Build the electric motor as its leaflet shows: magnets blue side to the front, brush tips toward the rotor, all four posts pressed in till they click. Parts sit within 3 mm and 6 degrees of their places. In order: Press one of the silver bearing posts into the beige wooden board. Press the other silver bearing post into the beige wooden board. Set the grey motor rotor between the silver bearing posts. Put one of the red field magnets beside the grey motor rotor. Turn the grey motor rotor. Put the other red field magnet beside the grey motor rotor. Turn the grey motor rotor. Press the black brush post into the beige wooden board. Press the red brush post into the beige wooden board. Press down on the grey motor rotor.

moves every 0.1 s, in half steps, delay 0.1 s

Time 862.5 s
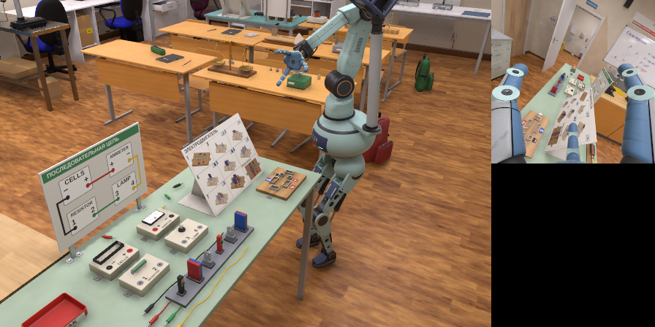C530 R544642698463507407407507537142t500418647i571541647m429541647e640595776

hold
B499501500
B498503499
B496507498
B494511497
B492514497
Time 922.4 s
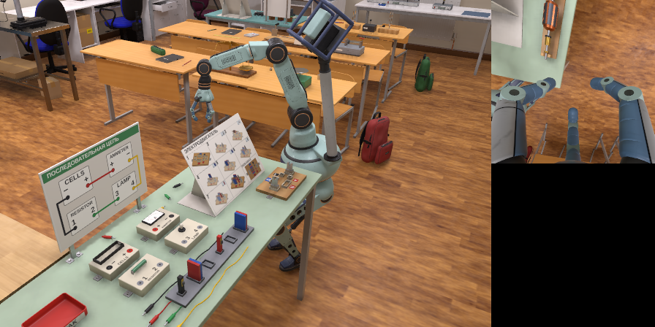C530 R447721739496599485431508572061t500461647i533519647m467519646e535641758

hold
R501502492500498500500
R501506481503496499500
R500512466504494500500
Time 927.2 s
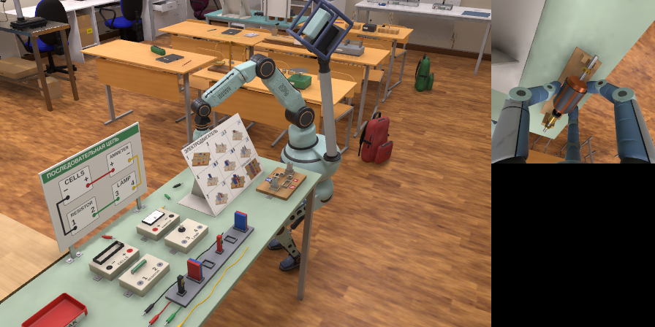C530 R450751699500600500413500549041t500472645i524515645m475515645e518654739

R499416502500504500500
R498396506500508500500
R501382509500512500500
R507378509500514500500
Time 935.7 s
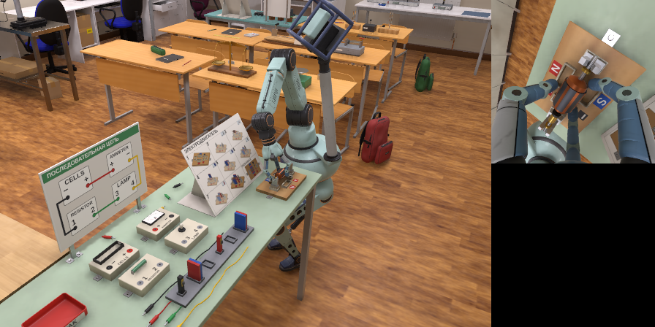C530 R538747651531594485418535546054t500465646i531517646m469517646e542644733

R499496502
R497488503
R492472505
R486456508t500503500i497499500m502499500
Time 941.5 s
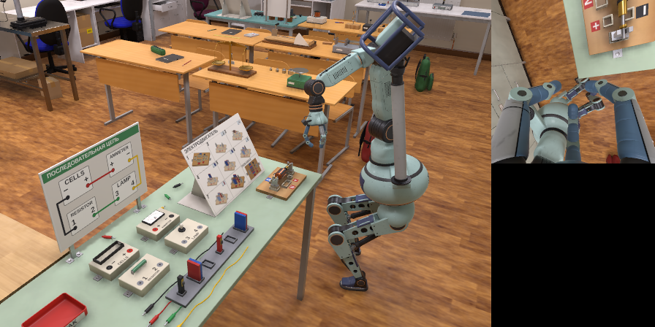C530 R582723676511595472472530591042t500471647i525515646m475514646e649635731

B480539484
B479540483
B479540483
B479540483
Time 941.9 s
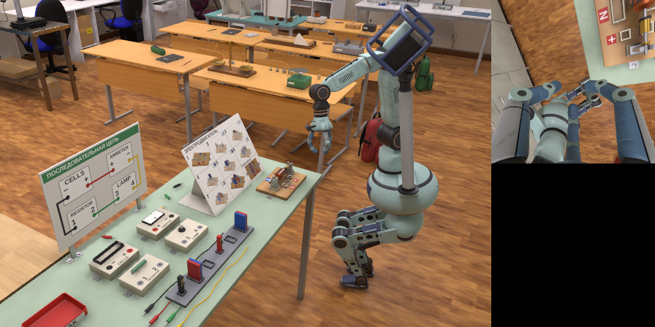C530 R585723662509595471477530593042t500471647i525515646m475514646e655635713

B480539484
B480539484
B480538484
B480537484
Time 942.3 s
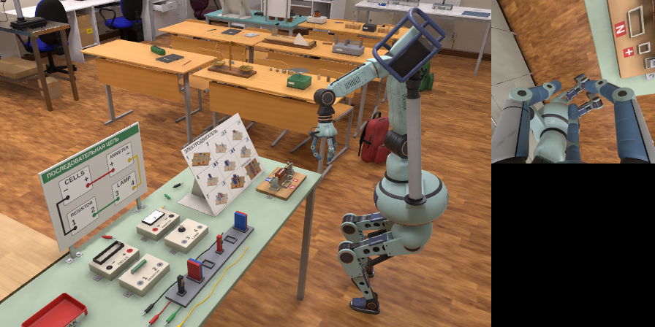C530 R586723647508595471482530594042t500471647i525515646m475514646e659635695

B481536485
B482534486
B484532487
B485530488
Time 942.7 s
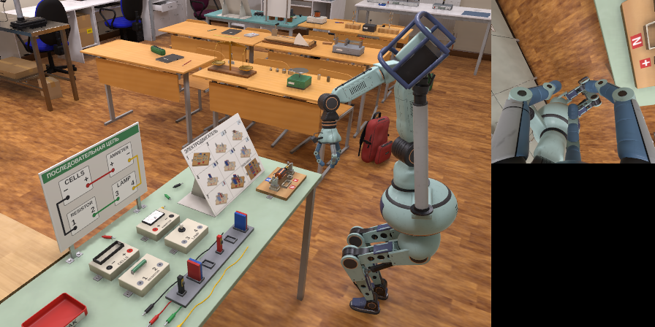C530 R588723634507595471486530594042t500471647i525515646m475514646e662635678

B486528489
B486526489
B487523490
B489520492
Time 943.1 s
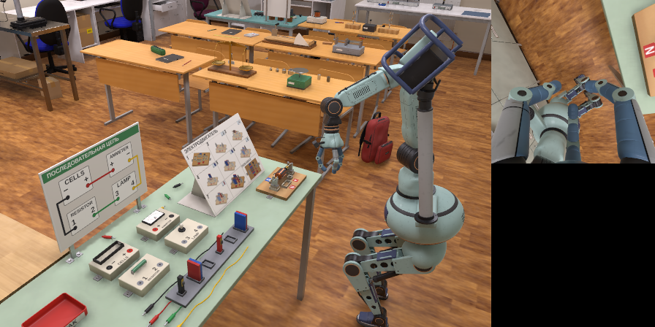C530 R588723624506595470489530595042t500471647i525515646m475514646e664635665

B491517493
B493514494
B494511495
B496508497
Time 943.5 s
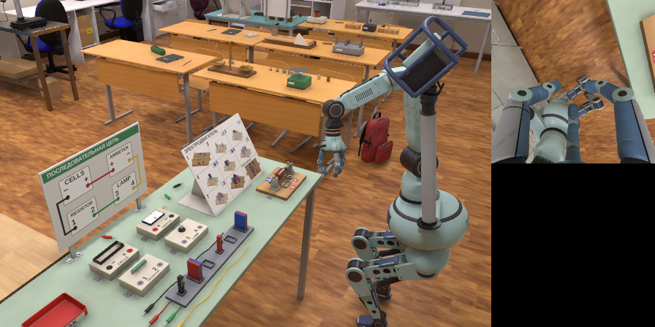C530 R588723618505595470491530595042t500471647i525515646m475514646e665635656

B498505498
hold
B500501500
B500503500
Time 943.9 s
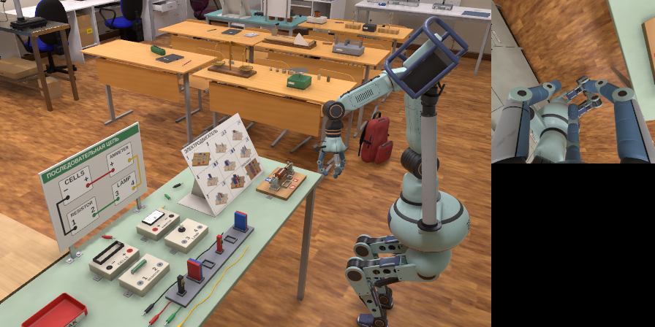C530 R588723616505595470491530595042t500471647i525515646m475514646e665635654

B501507499
B502510499
B502512499
B503514499
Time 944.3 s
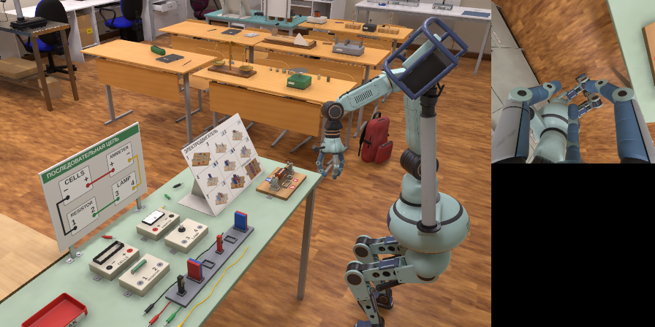C530 R586723614505595470492530595042t500471647i525515646m475514646e664635652

B503516499
B504519498
B504521498
B504523498
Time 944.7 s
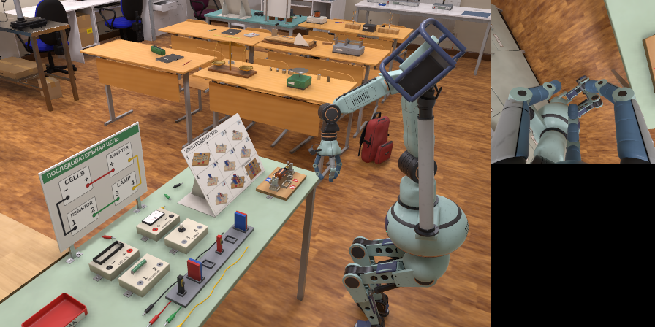C530 R582723608505595470492530595042t500471647i525515646m475514646e660635646

B505525498
B505527498
B506529498
B506531497
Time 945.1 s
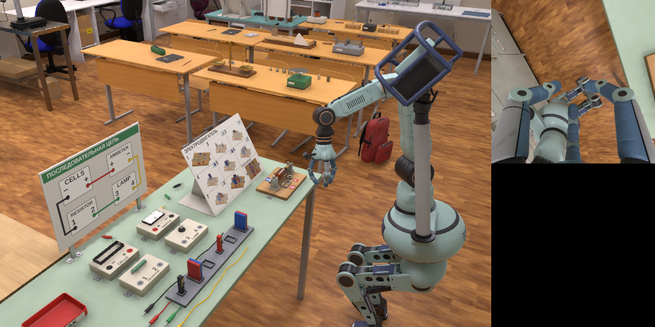C530 R575723599505595470493530595042t500471647i525515646m475514646e654635637

B506532497
B507534497
B507536498
B507536497
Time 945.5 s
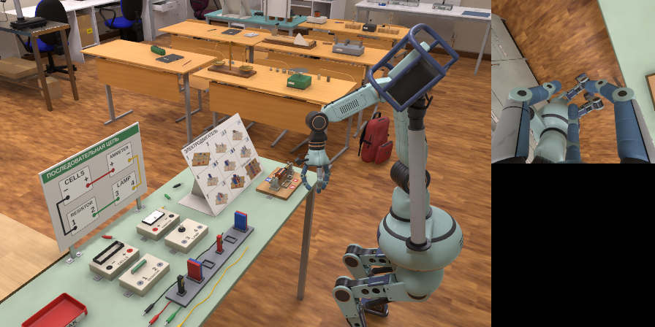C530 R566723588504595470493530595042t500471647i525515646m475514646e646635626

B507537497
B508538497
B508539497
B508540497
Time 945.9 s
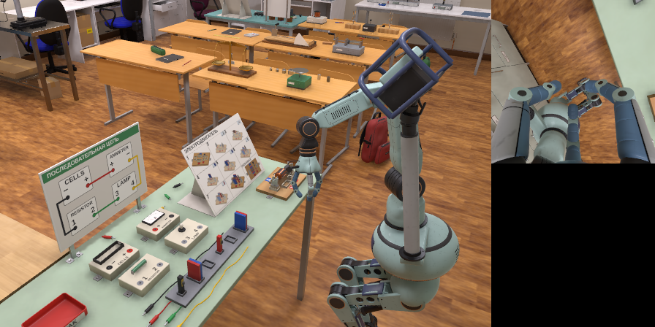C530 R556723575504595470494530595042t500471647i525515646m475514646e636635612

B508541497
B508540496
B508540496
B508540497
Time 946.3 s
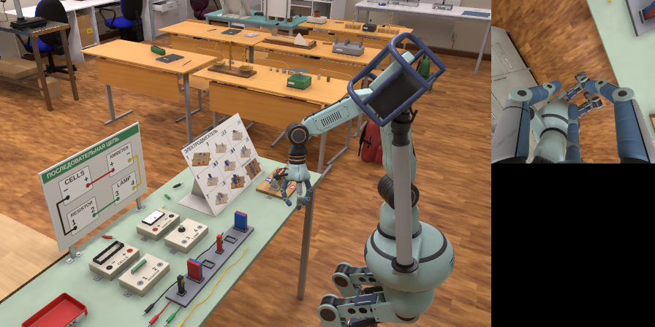C530 R545723562504595470495530595042t500471647i525515646m475514646e626635598

B508540497
B508540497
B507539497
B507538497
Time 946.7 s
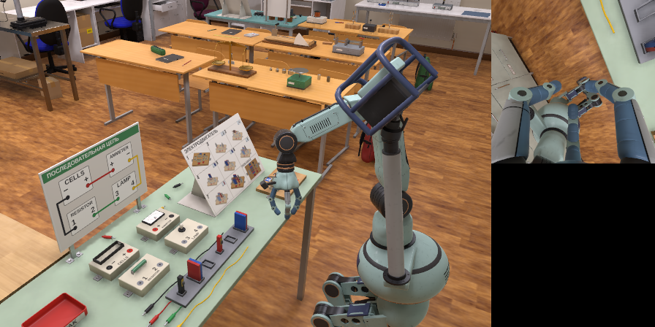C530 R534723548503595470496530595042t500471647i525515646m475514646e615635584

B507537497
B508536497
B507535497
B507534497
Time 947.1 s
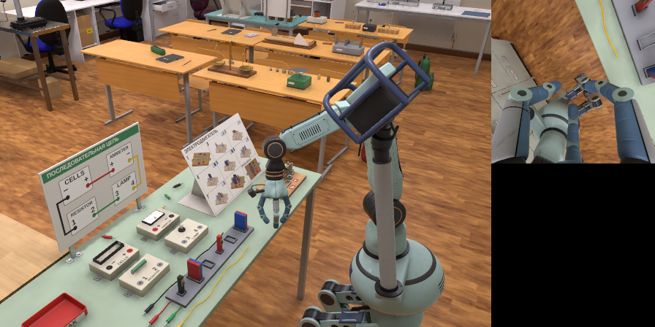C530 R524723536503595470497530595042t500471647i525515646m475514646e605635571

B506532497
B506531498
B506529498
B505527498
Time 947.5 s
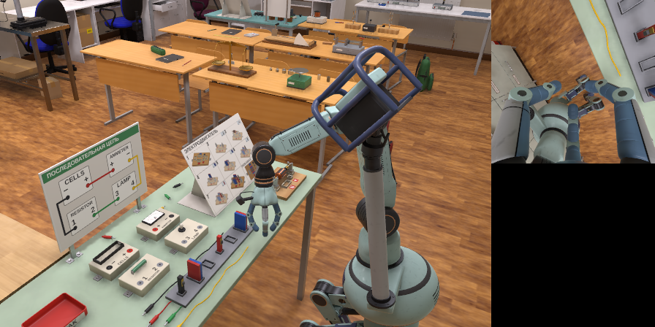C530 R515723526503595470498530595042t500471647i525515646m475514646e596635560

B505525498
B504522498
B504520498
B504518498
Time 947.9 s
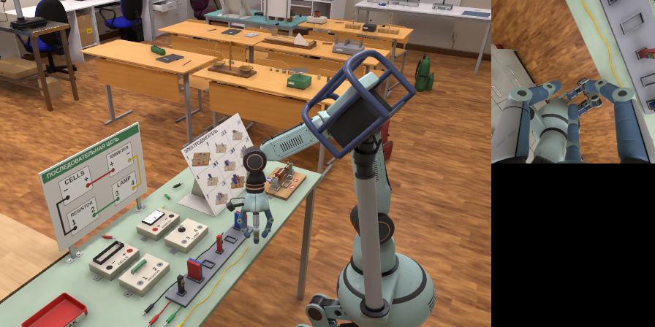C530 R509723518503595470498530595042t500471647i525515646m475514646e589635551

B503516499
B503514499
B502512499
B502509499
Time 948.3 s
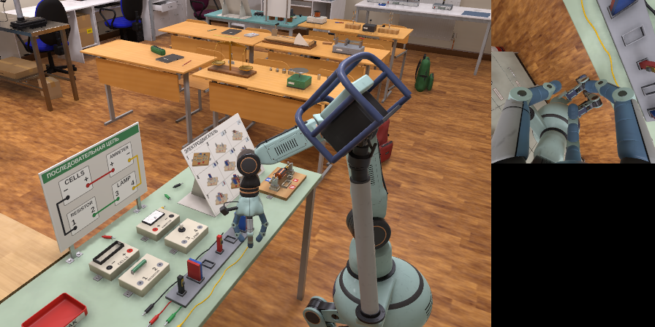C530 R504723513503595470499530595042t500471647i525515646m475514646e585635545

B501506499
B501503500
hold
hold
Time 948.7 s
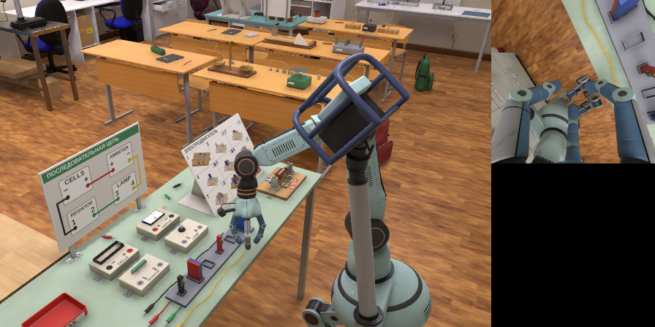C530 R503723511503595470499530595042t500471647i525515646m475514646e583635543

R498500510500502500500
R499502521503506499500
R496504539504510500500
R493506557506514500500
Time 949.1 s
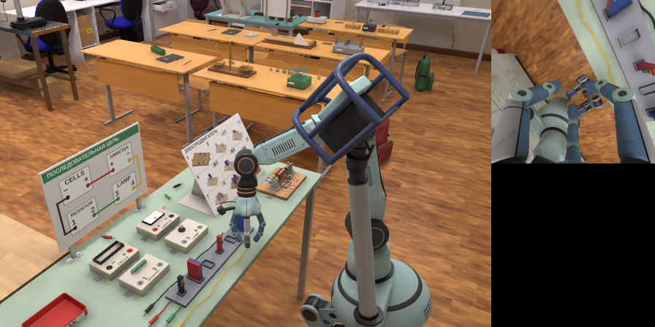C530 R503723515502596471502529596042t500471647i525515646m475514646e583635543

R491508580507518498500
R492510595509522499500
R491510603511526500500
R490510605513526501500
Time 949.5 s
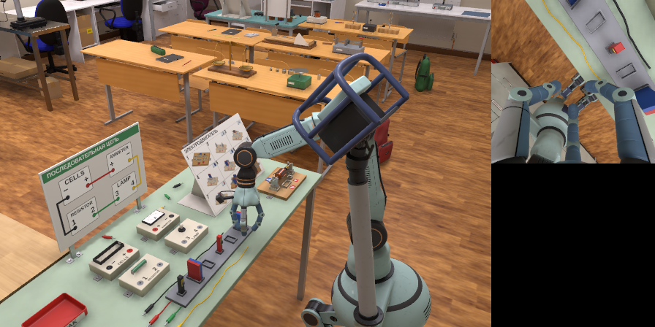C530 R501725533499597476516524596043t500471647i525515646m475514646e584635544

R491512608513526499500
R491514608511526498500
R493518604511524500500
R492522595511522500500
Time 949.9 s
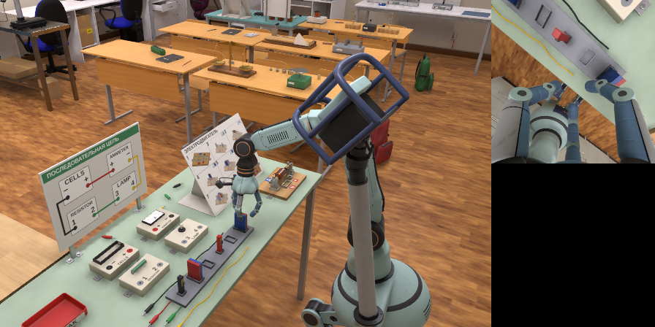C530 R499728557495599483535517592043t500471647i525515646m475514646e581636545

R493526576509520499500
R493528557507514498500
R497522537504510500500
R496516522
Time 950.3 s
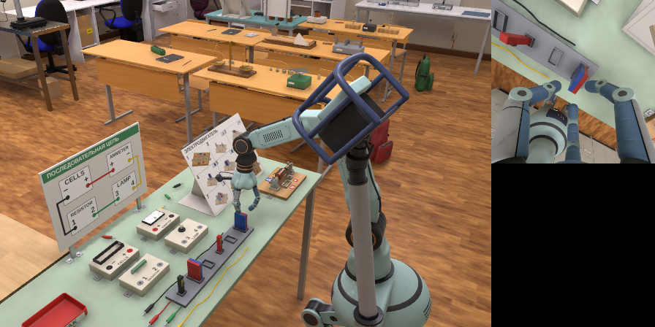C530 R497733572495599489546512588043t500471647i525515646m475514646e576638547

hold
R499502502
hold
hold
R499508502500502500500
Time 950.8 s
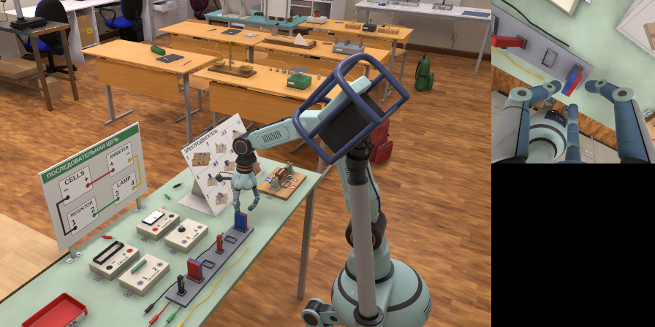C530 R497735574494599489548512587043t500471647i525515646m475514646e574638548

R499516502
R497524501
R498530499501500498500t500506500i495497500m505497500
R499526497t500503499i498499499m502499499
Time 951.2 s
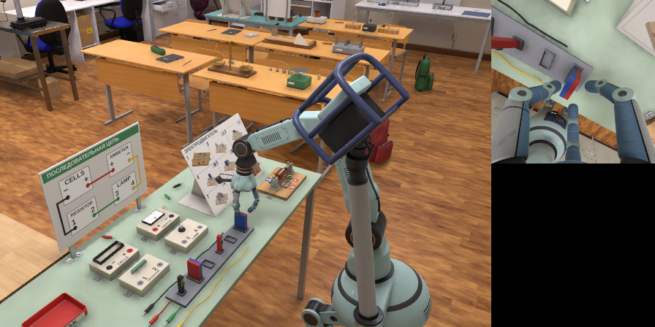C530 R497738574494599490548512587043t500471647i525515646m475514646e573639549

R499516497t500510497i489493496m512493496
Rt500505500i497498500m504498500
Rt500503501
Rt500496501i500500502m501499502
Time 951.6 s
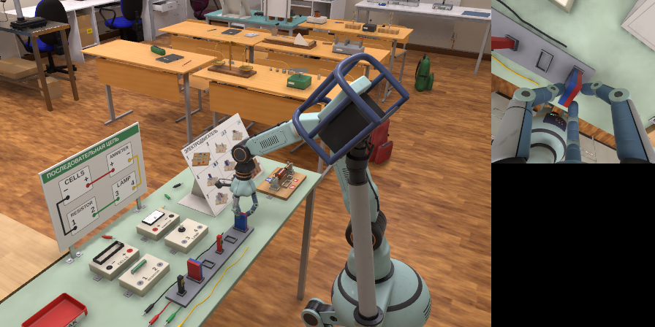C530 R497742574495599490549511587026t500478645i518510644m482510645e571640550

Ri498499501m503498501
Ri497498500
Ri496498500m505497500
Ri496498500m505497500
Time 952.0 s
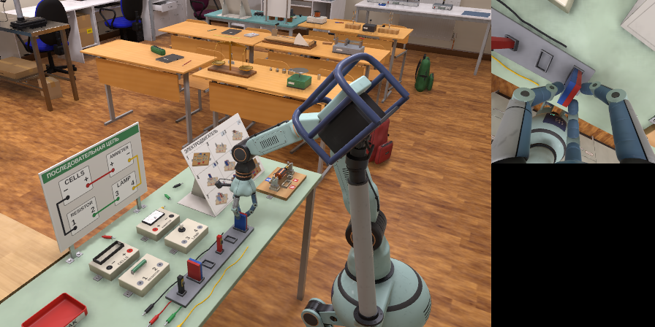C530 R497742574495599490549511587027t500475646i518510646m484510647e571640550

Ri496498500m505497499
Ri496498500m505497499
Ri496497500m505497499
Ri496497500
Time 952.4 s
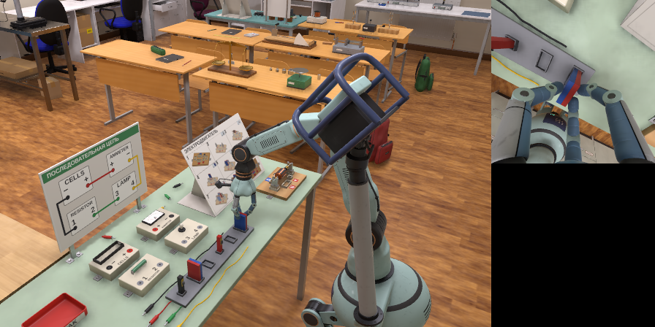C530 R497742574495599490549511587021t500474646i513508647m488507647e571640550

Ri496497500m504497500
Ri495497500m504497500
Ri495497500m505497500
Ri495497499m505497499
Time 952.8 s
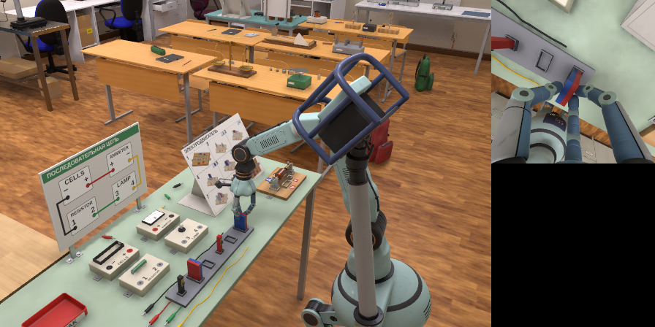C530 R497742574495599490549511587015t500473647i509505647m492505647e571640550

Rt500507498i492495495m508494495
Rt500516494i482489487m518489486
Rt500524489i474485478m526484477
Ri474485478m526484477
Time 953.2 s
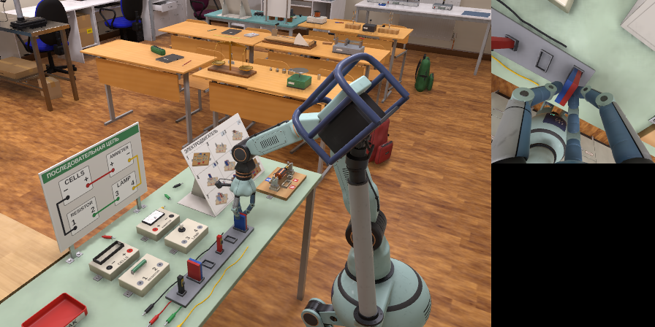C530 R497742574495599490549511587011t500474647i506504647m495504647e571640550

Rt500523489i474484478
hold
hold
R500490500
R500480500
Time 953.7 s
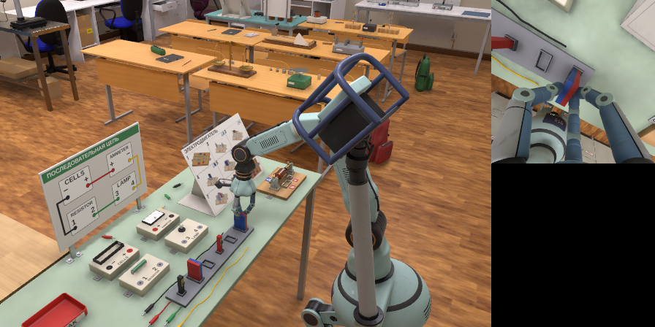C530 R497742574495599490549511587009t500475646i506504646m496504646e571640550

R500462500
R501442503
R506428517502490501500
R512420537502480501500
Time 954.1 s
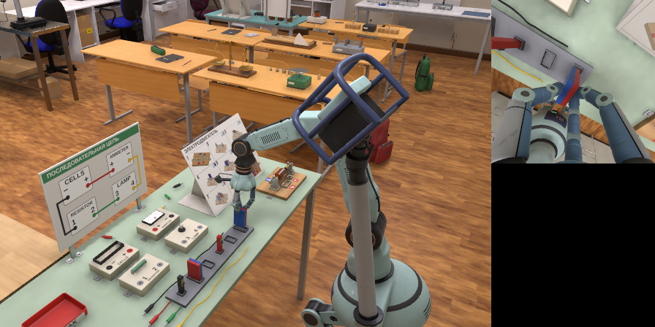C530 R497734574495599490548511587009t500476646i506504646m496504646e574639548

R518424560504470501500
R523436579506460502500
R525452591506456500500
R526466595506456500500
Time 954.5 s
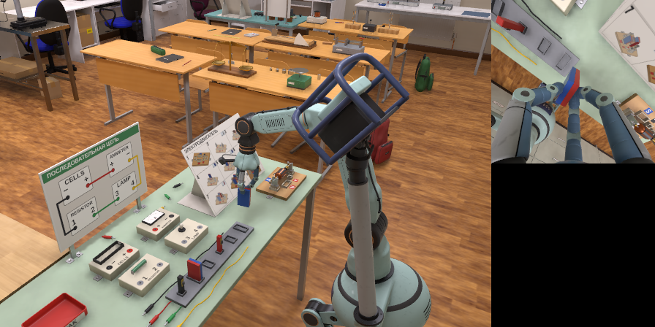C530 R501719586495600492528509595009t500476646i506504646m496504646e577638548

R526478600506454500500
R528486601506454500500
R530492601507454498500
R530496601507454498500
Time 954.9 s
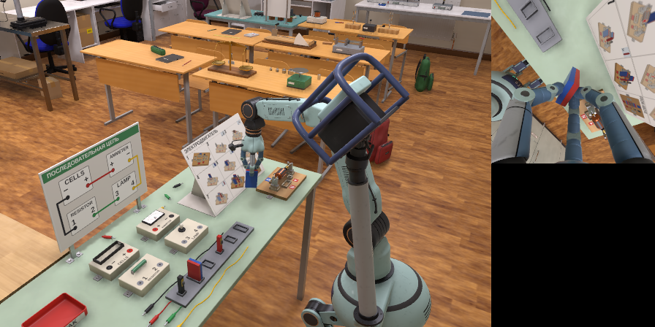C530 R507713608497600495495504600009t500476646i506504646m496504646e574640554

R530500601506454500500
R531504599506454500500
R532510597504452500500
R530518595504452500500
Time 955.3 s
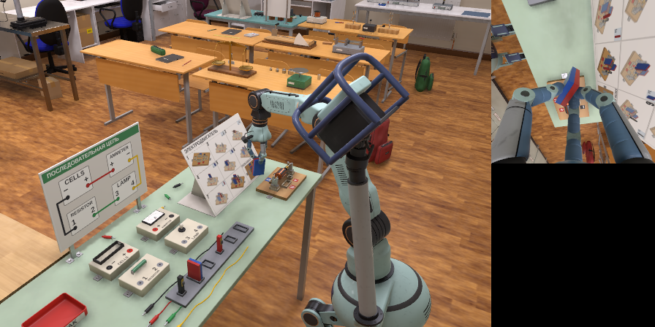C530 R513713630498600499461500592009t500476646i506504646m496504646e570644563

R530532590505452498500
R530544580503452497500
R530554563500454496500
R530558545496460494500
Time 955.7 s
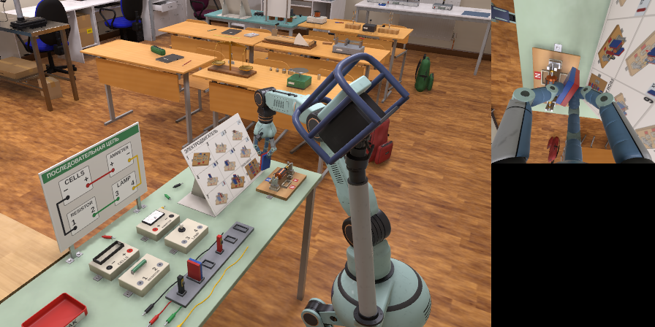C530 R520720649499600500431499572009t500476646i506504646m496504646e567650575

R527552530496470494500
R525544518496476494500
R518528509498484495500
R511516504498490495500
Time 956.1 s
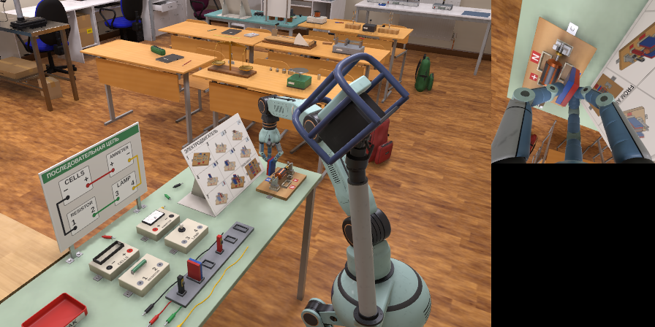C530 R526731657504600497415505553009t500476646i506504646m496504646e566655583

R506506502499496497500
hold
hold
hold
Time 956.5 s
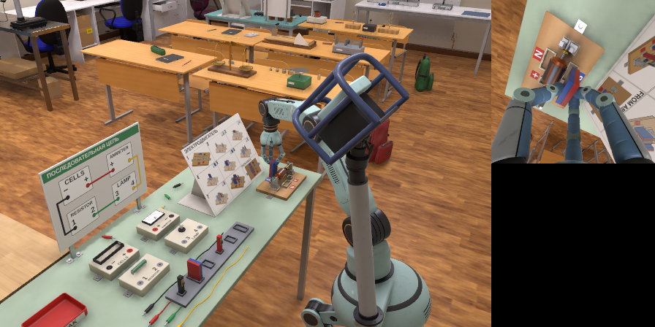C530 R528734658506600497413507549009t500476646i506504646m496504646e565656584

hold
R501500498
R503500497503502499500
R505504498
R505506498
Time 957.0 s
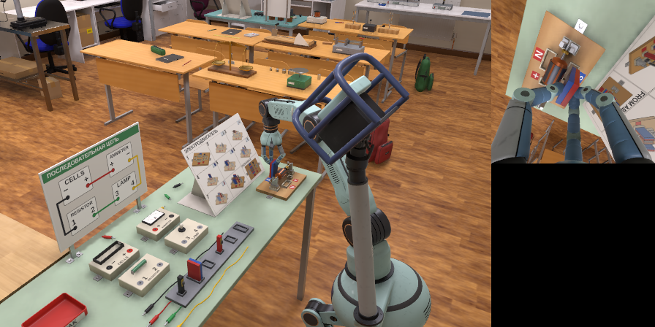C530 R528734657506600498413506550009t500476646i506504646m496504646e566656583

R503508499501500498500
R503508499
R501508498
R501508498
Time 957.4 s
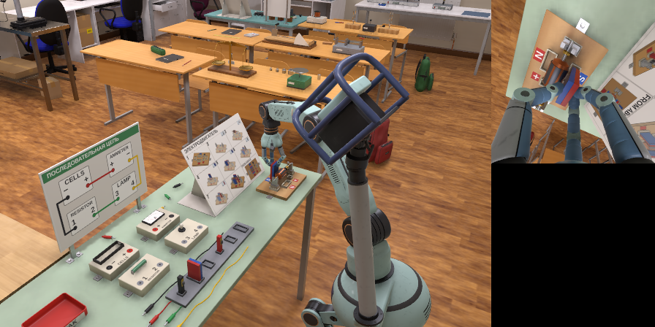C530 R529736657507600498414507550009t500476646i506504646m496504646e566656583

R500508500
R500508500
R500508500
R500508500
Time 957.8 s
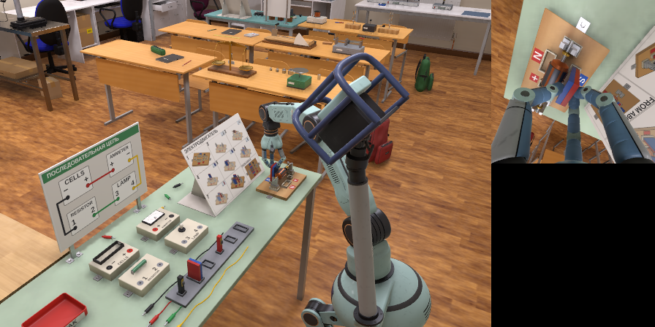C530 R529738657507600498414507550009t500476646i506504646m496504646e565656583

R500508500
R501508498
R501506498
R500504500
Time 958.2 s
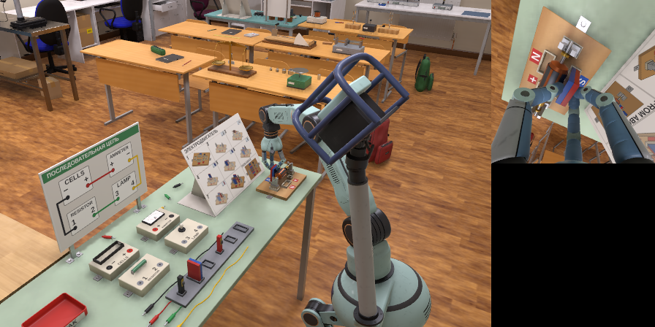C530 R529740657507600498414507550009t500476646i506504646m496504646e565656584

R500502500
hold
hold
R500500500t500511495i486491490m514491490
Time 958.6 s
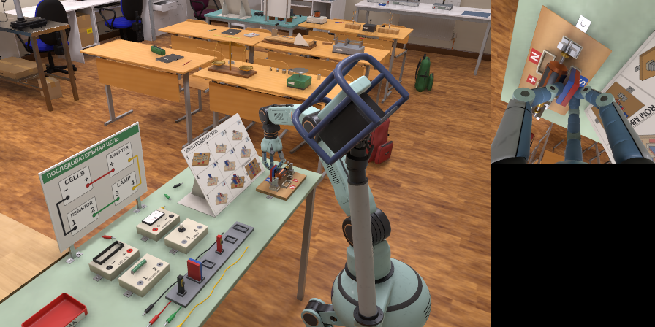C530 R529741657507600498414507550009t500476646i506504646m496504646e565656584

Rt500501500i499500500m501500500
Rt500498500i502501500m498501500
Rt500496500i503501499m497501499
Rt500489500i513506499m487506499
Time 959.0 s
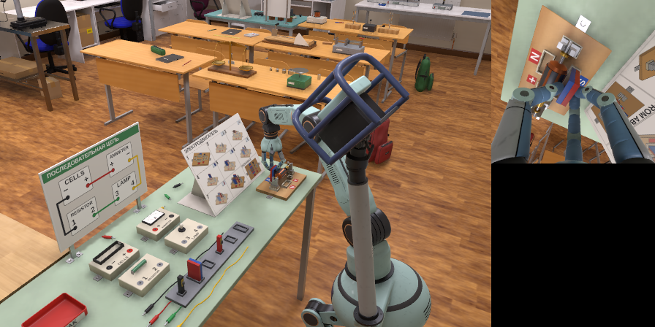C530 R529741657507600498414507550013t500475646i508506647m494506647e565657584

Rt500486500i517509499m481509499
Rt500484501i515508500m483508500
Rt500485502i508504500m491504500
Rt500485503i503501501
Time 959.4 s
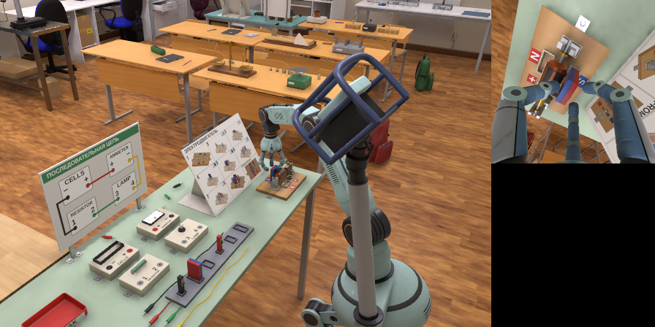C530 R529740657507600498414507550042t500467644i523514646m477514646e565657584

Rt500486503
R503506499t500488503
R503506499t500492503
R500498500t500499502
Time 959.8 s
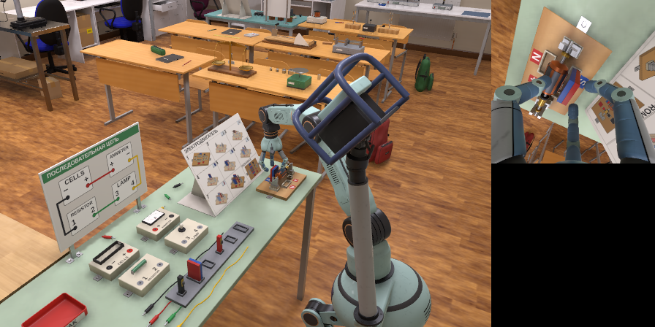C530 R529740657508600498414508550053t500453647i525515647m476515646e565657584

R500496500t500503501
R499496502t500505500
Rt500506500
Rt500506499
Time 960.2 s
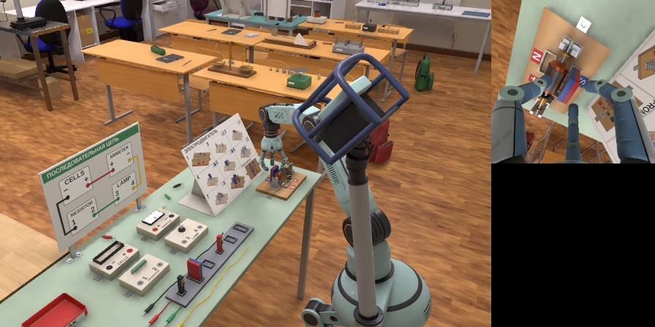C530 R529739657507600498414507550051t500456648i525514647m476515646e565656584

Rt500505499
Rt500505499
Rt500504499
Rt500504499
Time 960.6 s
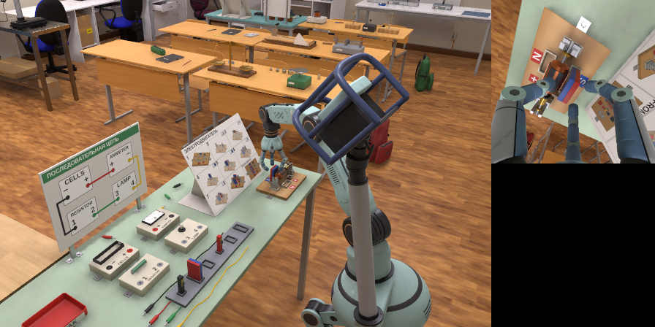C530 R529739657507600498414507550048t500460647i525514647m476515646e565656584

hold
hold
hold
hold
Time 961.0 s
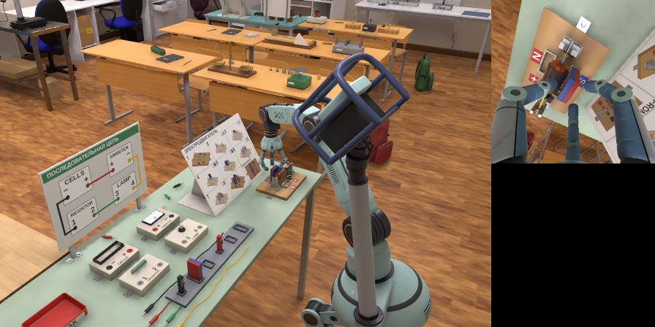C530 R529739657507600498414507550046t500463646i525514647m476515646e565656584

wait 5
Rt500499500
hold
hold
hold
hold
